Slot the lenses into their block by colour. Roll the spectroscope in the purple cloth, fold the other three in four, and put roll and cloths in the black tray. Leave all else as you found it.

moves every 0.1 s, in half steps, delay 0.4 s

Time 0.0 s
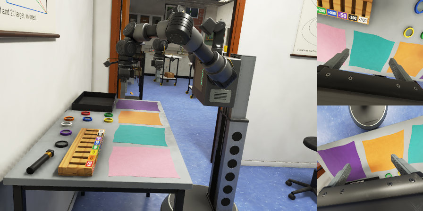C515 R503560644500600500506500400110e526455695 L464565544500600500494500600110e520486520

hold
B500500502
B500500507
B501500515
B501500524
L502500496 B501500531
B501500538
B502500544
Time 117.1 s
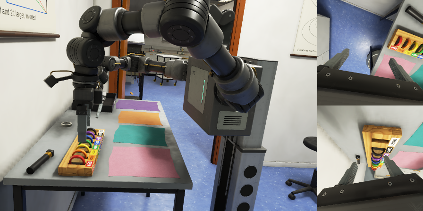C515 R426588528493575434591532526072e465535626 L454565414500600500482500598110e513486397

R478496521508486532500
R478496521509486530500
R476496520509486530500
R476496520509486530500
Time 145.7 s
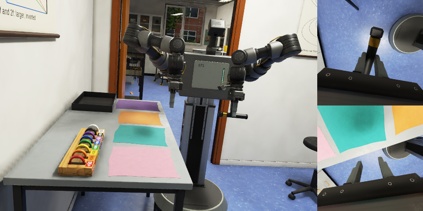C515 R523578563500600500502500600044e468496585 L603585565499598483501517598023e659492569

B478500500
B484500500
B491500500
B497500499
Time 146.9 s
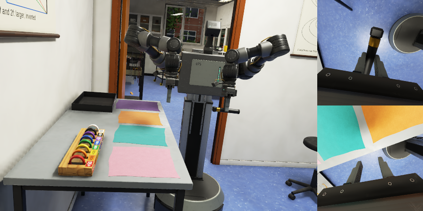C515 R519578588500600500506500600044e466496614 L599585587498599483505517598023e656492592

B499500442
B499500438
R499500502 B498500433
B498500428
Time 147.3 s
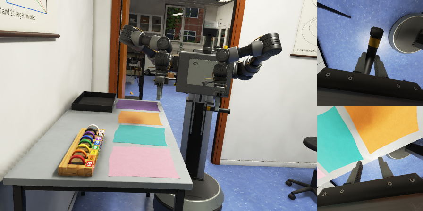C515 R505578598500600500519500598044e457496629 L585585587496599483518517597023e643492585

L499498502 B498500425
B498500423
B498500420
B498500417
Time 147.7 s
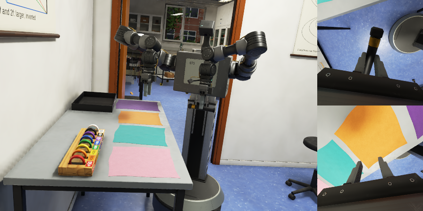C515 R487578616500600500538500593044e447496655 L563585590493599484536517592023e621492577

R501498503 B498500416
B498500417
B498501417
L500500500500502500500 B498501418
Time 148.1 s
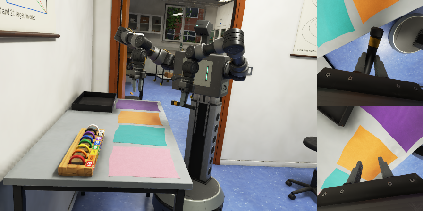C515 R471578642500600500559500581044e440496689 L538585599490599486557517580023e592492573

B498501418
R500500500 B499501419
L502498501 B499501422
B498501427
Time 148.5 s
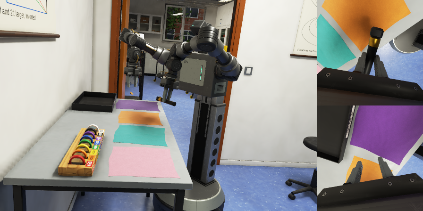C515 R461578674500600500577500564044e443496727 L515585614487599489575517563023e560492576

B498501430
B498501435
B499501440
R501500498 B499501445
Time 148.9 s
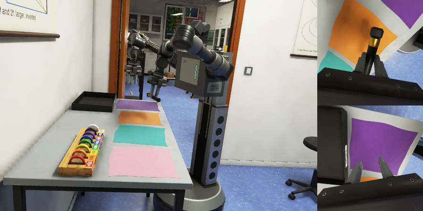C515 R459578705500600500590500543044e454496761 L497585634485599493589517543023e531492586

B499501449
L501500498 B499501456
R501498498 B500501463
B500501469
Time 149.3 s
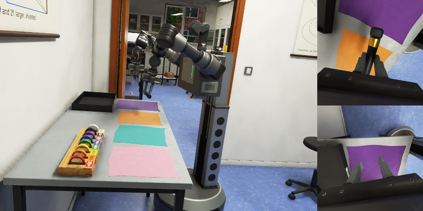C515 R463578730500600500597500525044e470496786 L487585653483599496595517525023e511492599

L501500498500498500500 B500501476
L501500498 B500501484
R501500498 L502498496 B500501490
hold
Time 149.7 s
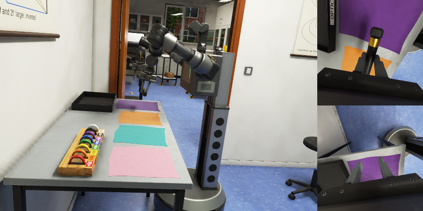C515 R468578745500600500599500512044e483496802 L482585666483599498598517512023e498492611

hold
hold
hold
R500500500
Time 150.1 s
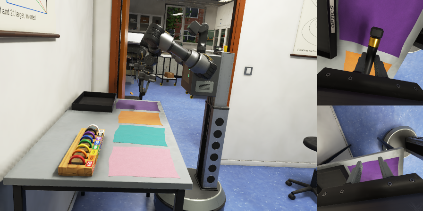C515 R470578751500600500600500508044e489496807 L481585671483599499598517509023e493492616

hold
hold
L501506509 B500500500
L501512522
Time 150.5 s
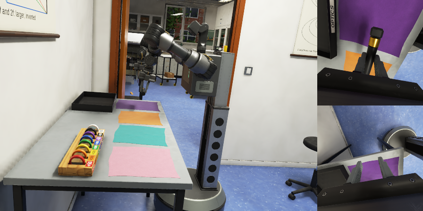C515 R470578750500600500600500508044e489496807 L481585670483599499598517509023e493492616

L500520537
L499526548500502500500
L501530555
L500532556
L500534556500502500500
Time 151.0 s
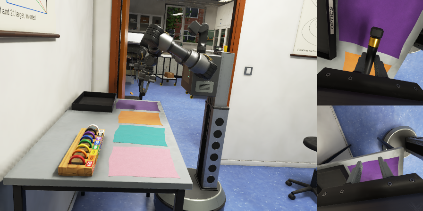C515 R470578750500600500600500508044e489496807 L481587673483599499598517509023e492493618

L500536556
L500540552
L501544544e493528551
L500546530e494532541
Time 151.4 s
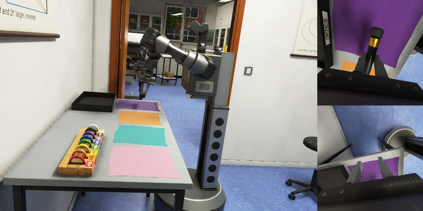C515 R470578750500600500600500508044e489496807 L481593684483599499598517508023e488498630

L500546520
L501540509
L500530504
L499514502
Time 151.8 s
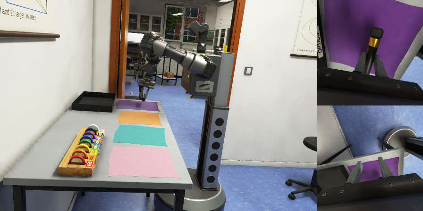C515 R470578750500600500600500508044e489496807 L481602695483599498598517507023e486505643

L500504500
hold
hold
hold
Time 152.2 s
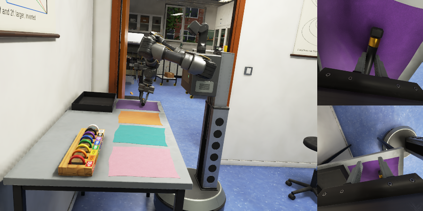C515 R470578750500600500600500508044e489496807 L481611698483599499598517507023e484512647

L500500500499502502500
L500502500
hold
L500502500
L500504500
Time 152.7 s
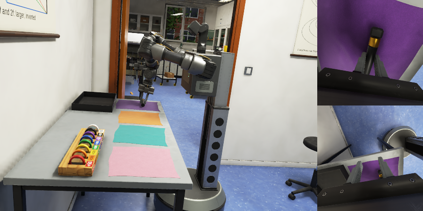C515 R470578750500600500600500508044e489496807 L481611698483599499598517507023e484513647

hold
L500502500
L502504501
hold
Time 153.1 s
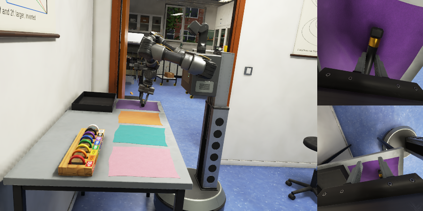C515 R470578750500600500600500508044e489496807 L481612698482598499598518506023e484513647

L501502498
hold
hold
hold
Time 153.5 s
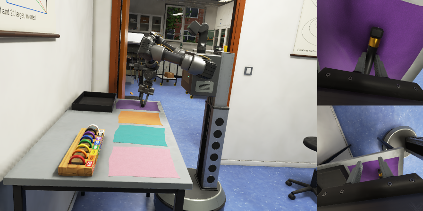C515 R470578750500600500600500508044e489496807 L481613698482598499598518506023e484514648

L500500500500500500514
hold
hold
hold
hold
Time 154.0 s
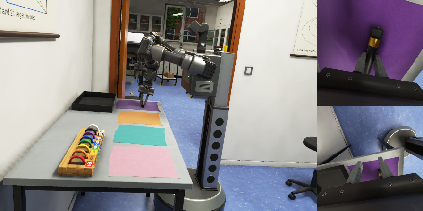C515 R470578750500600500600500508044e489496807 L481613698482598499598518506023e484514647

hold
R508504492 L502492501
R517510485500500500497e498492488 L504482500
R527518477e498482480 L507472499
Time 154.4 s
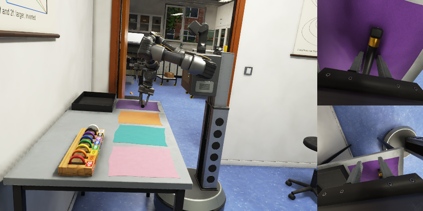C515 R470578750500600500600500508044e489496807 L481613698482598499598518506037e484514647

R535522469e495482472 L509468495501500498500
R542524463e487492464 L515470491
R543526460500502500497e481502462 L520476484500500496500
R543528460 L527484477501500494500
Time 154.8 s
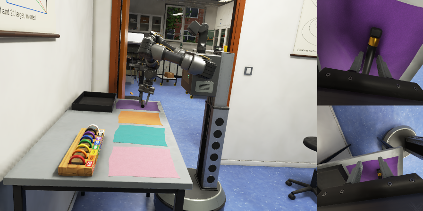C515 R472580748500600500600500508041e489496806 L481611698482598499598518506037e484513647

R542530462 L532494470501500492500
R543528460 L534500467500500489500
R544530458500500500497 L536502465500498489500
R541532461 L536502465500498489500
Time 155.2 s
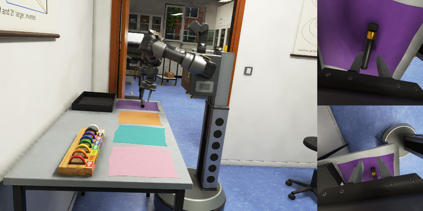C515 R481585740500600500600500507038e486493798 L485605695485599499599516506037e485508645

R540536463 L536500465502500490500
R535538463 L536502467501500492500e501496468
R533542464 L535506469499500491497
R529546467 L531512474499500493497
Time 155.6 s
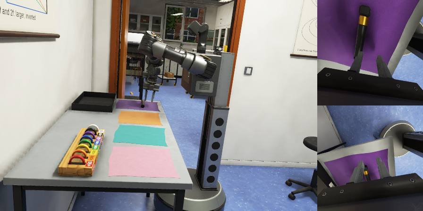C515 R490592731500600500600500507035e481496787 L492605688491600499599509507037e485508637

R525548472 L526520480501500494500
R518548477e486538455 L520528489
R513546486e490536467 L515532495
R508538492 L511528500
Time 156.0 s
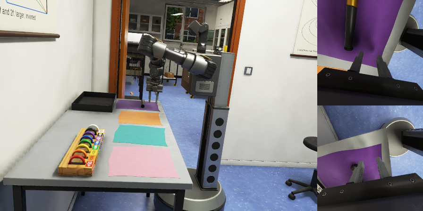C515 R498601723500600500600500507035e476502774 L500606681498600500600502507035e485508631

R503528499 L506520501
R502516501 L503510499
hold
L502500501
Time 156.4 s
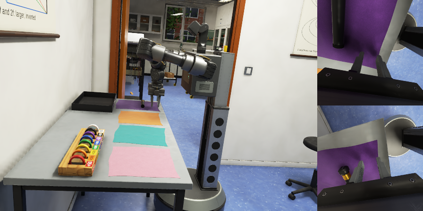C515 R501611719500600500600500507035e473511763 L504612679500600500600500507034e484513629

hold
hold
R500506500 L500506500
R500512500 L500512500
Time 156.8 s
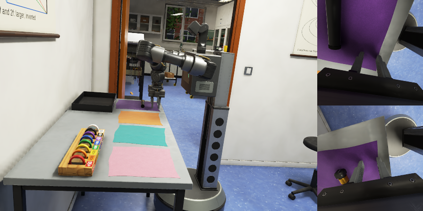C515 R502614719500600500600500507035e472515762 L504614679500600500600500507034e483516630

R500510500 L500512500
R500506500 L500508500
hold
hold
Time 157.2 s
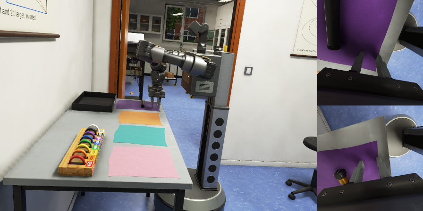C515 R502615719500600500600500507035e472515762 L504615679500600500600500507034e483516630

L500504500
hold
R497504501
R497504501500500500495 L500504500500500500496
hold
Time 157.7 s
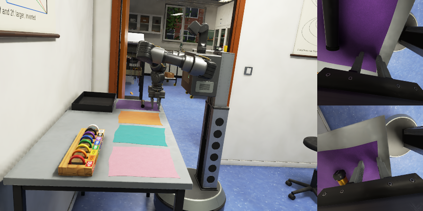C515 R502615719500600500600500507035e471516762 L504615679500600500600500507034e483517630

hold
R500504500
R500504500500500500495 L498506499500500500495
L498504499
hold
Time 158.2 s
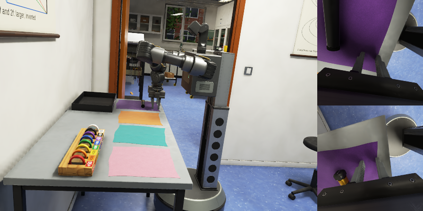C515 R502615719500600500600500507030e471516762 L504615679500600500600500507030e483517630

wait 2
L498506499
hold
L498504499
hold
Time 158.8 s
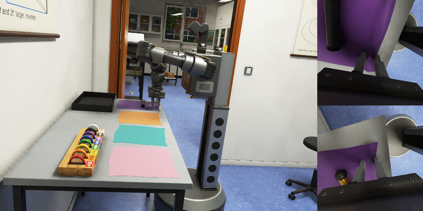C515 R502615719500600500600500507025e471516762 L504615679500600500600500507025e483517630

hold
hold
hold
R499506502 L498506499
hold
R499504502500500500494 L498504499500500500494
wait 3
R498506499500500500495 L498506499500500500495
hold
R500504500500500500495 L498504499500500500495
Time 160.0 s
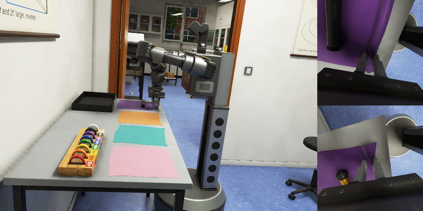C515 R502615719500600500600500507020e471516762 L504615679500600500600500507020e483517630

hold
R499504502500500500497 L498506499500500500497
hold
R497506501500500500497 L500504500500500500497
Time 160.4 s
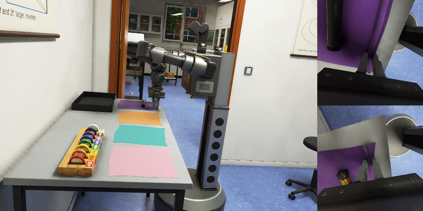C515 R502615719500600500600500507015e471516762 L504615679500600500600500507015e483517630

hold
R500504500
hold
L498506499500500500497
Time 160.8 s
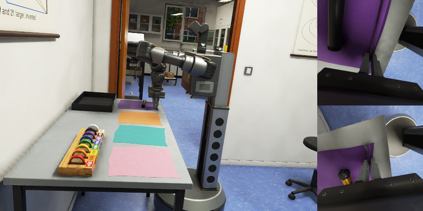C515 R502615719500600499600500507008e471516763 L504615679500600500600500507008e483517630

hold
hold
L498504499
hold
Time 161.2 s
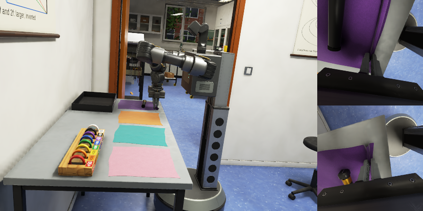C515 R502615719500600500600500507007e471516762 L504615679500600500600500507007e483517630

hold
R497500501501500498500 L498498499
R494492499502500496500 L496492500499500497500
R492482499502500494500 L492482499500500496500
R489474500501500494500 L489474500501500494500
R487472499499500491500 L487472499501500492500
R486472498501500487500 L486472498500500489500
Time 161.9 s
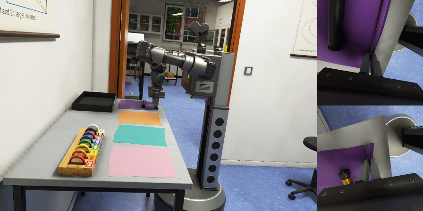C515 R501615719501600500600499507007e471516763 L504615679501600500600499507006e483517630

R483472499502500486500 L481472498500500485500
R479474498502500486500 L479474498500500485500
R477478499502500486500 L477478499503500484500
R477480499501500483500 L475480498503500484500
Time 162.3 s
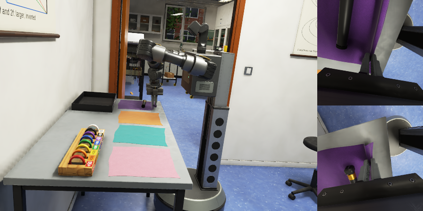C515 R499610719507600501600493507007e472513767 L502609679506600501600494507006e484514626

R475484498501500483500 L473484497501500483500
R472486499502500481500 L473486497501500483500
R470490498502500481500 L473490497502500481500
R471494496502500481500 L473496497502500481500
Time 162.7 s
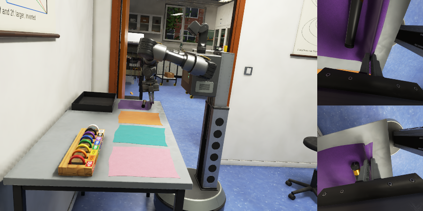C515 R494604718518598502598482507007e473510772 L497604679518598502598482507006e485511622

R473500497502500481500 L472500499500500480500
R472504499502500481500 L472502499500500480500
R474508500502500481500 L473506497502500481500
R475510498502500481497 L473510497502500481497
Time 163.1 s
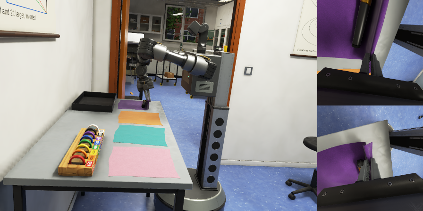C515 R488601718532595502595468506007e473510773 L491601678531595502595469506006e485511620

R475514498502500481500 L476516496502500481500
R477516499502500481500 L477518497502500481500
R478522500503500482497 L479522498502500481500
R480524500503500484500 L482524497499500482500
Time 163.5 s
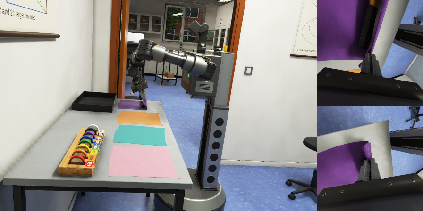C515 R482602718546589503589454506007e472513770 L485602678545589503589455506004e484514625

R485526500502500486500 L486526496500500485500
R491524501503500488500 L490524498500500489500
R496522500 L494520499501500494500
R497520501501500498500 L496514498499500497500
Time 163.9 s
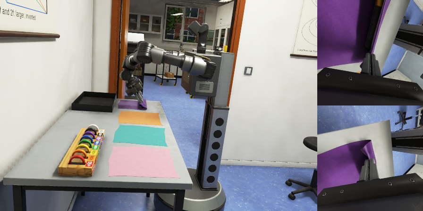C515 R477606717558582504581442505002e471517761 L480606678558581504581442505002e482518634

L500508500
R501506503
R501506503502498501500 L501502498
hold
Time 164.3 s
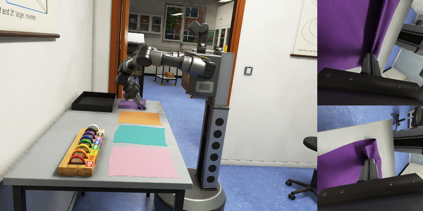C515 R475610717564577504577436505002e471522753 L478611677564577505577436505002e482524643

hold
hold
R498504504501500503510 L498498499499502497510
R497500503501500503522 L496494498499502497522
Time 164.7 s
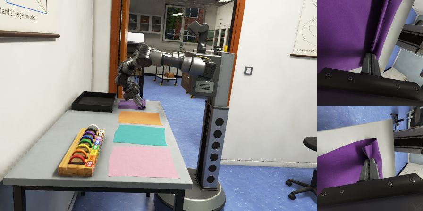C515 R475611717565576504576435505002e471523752 L478611677564577505577436506002e482525643

R490492502501500503500 L489488500
R483482499500500504512 L484484497500500500521
R482478497500500504500 L481478498501500503500
R481476498499500506503 L481476498499500506503
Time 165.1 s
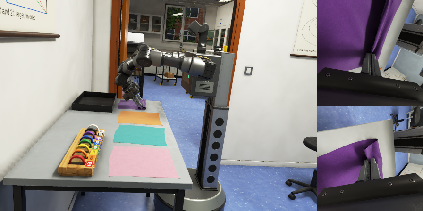C515 R475611717565576505576435505013e471523752 L478611677564576504576435505004e482525644

R483476499500500511500 L485476500498500510500
R489478500499500517504e502466525 L489478500498500514504
R497478501500500522500 L496478498498500521500
R500478500498500525503 L501478498498500525503
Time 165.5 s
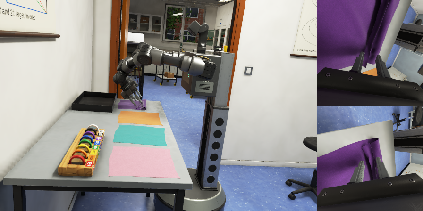C515 R471607717563578505578437505035e472520750 L474607677564577504577436505035e483522648

R503478499497500527500 L502478501499500528500
R503478499497500527503 L502478501499500528503
R502478501497500527500 L504478502497500527500
R502478501497500527503 L504478502497500527503e510468465
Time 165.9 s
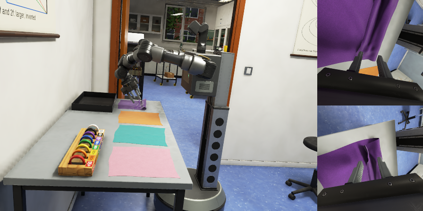C515 R469603717552586504585448505042e472514755 L472603677553585503584447506042e483517642

R504480500498500525500 L502480501500500526500e513466471
R503482499498500521500 L502480501500500522500e510474476
R502486501499500517500 L503486499499500517500e507482483
R500490500499500513500 L500490500499500513500
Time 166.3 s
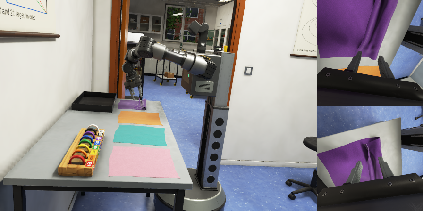C515 R470598717533594503594467506048e473508766 L473598677535594501594465507048e484510630

R500496500
hold
R500500500500500500500
hold
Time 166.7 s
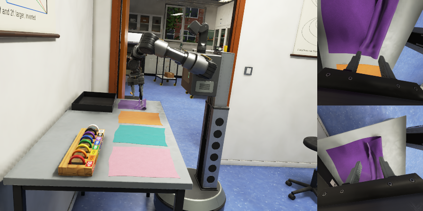C515 R470594717518598502598482506048e475503771 L473594677519598501598481507048e486504625

L503500499
R505502498497500503500 L506504502503500503500
R509506493495500507500 L508508506505500509500
R516512487492500509500 L513512510508502512500
